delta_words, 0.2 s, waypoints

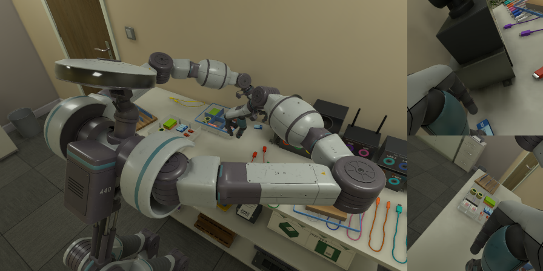R 110 739 870, 1 100 0, -82 0 57, 2, tips 21 42 153, 24 74 155, 9 54 93. L 281 873 1150, 0 100 -2, -96 0 28, 17, tips 22 -32 153, 23 -84 154, 9 -55 93. Base. Camera 943, -3 65 76, 100 5 0

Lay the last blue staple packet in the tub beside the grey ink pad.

R right 0 tipaway 0 open 1t500500500m500500500 L down 1 tipaway 1 ccw 1 close 1t500500500i500500500m499500500 B500500500
